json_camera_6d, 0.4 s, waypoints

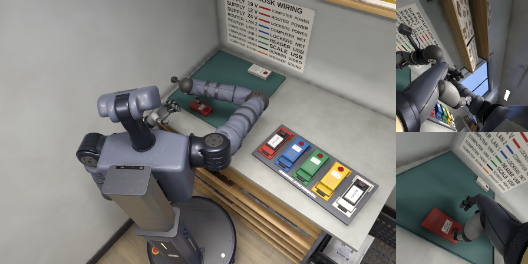R 33 -170 1455, 15 57 81, 60 -70 39, 67, tips 14 6 124, 24 87 125, 6 88 125, -10 41 66, -21 38 59. L -113 -73 1158, 64 21 -74, -44 89 -13, 52, tips 15 -14 124, 21 -80 125, 4 -80 125, -12 -81 122, -27 -83 109. Base. Camera 1154, -15 -58 -80
{"right": {"position": [0.033, -0.170, 1.455], "rotation": [-0.786, -0.425, 0.449, 0.600, -0.700, 0.387], "gripper": 0.067, "thumb": [0.014, 0.006, 0.124], "index": [0.024, 0.087, 0.125], "middle": [0.006, 0.088, 0.125], "ring": [-0.010, 0.041, 0.066], "little": [-0.021, 0.038, 0.059]}, "left": {"position": [-0.113, -0.073, 1.158], "rotation": [-0.628, -0.410, -0.661, -0.438, 0.889, -0.134], "gripper": 0.052, "thumb": [0.015, -0.014, 0.124], "index": [0.021, -0.080, 0.125], "middle": [0.004, -0.080, 0.125], "ring": [-0.012, -0.081, 0.122], "little": [-0.027, -0.083, 0.109]}, "base": [0.000, 0.000, 0.000]}

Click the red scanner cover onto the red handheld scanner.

{"right": {"position": [0.012, -0.146, 1.477], "rotation": [-0.759, -0.455, 0.465, 0.633, -0.681, 0.367], "gripper": 0.067, "thumb": [0.015, 0.006, 0.124], "index": [0.024, 0.088, 0.125], "middle": [0.006, 0.088, 0.125], "ring": [-0.010, 0.041, 0.066], "little": [-0.021, 0.038, 0.059]}, "left": {"position": [-0.113, -0.073, 1.158], "rotation": [-0.627, -0.409, -0.662, -0.438, 0.889, -0.134], "gripper": 0.052, "thumb": [0.015, -0.013, 0.124], "index": [0.021, -0.080, 0.125], "middle": [0.004, -0.080, 0.125], "ring": [-0.012, -0.080, 0.122], "little": [-0.028, -0.084, 0.110]}, "base": [0.000, 0.000, 0.000]}
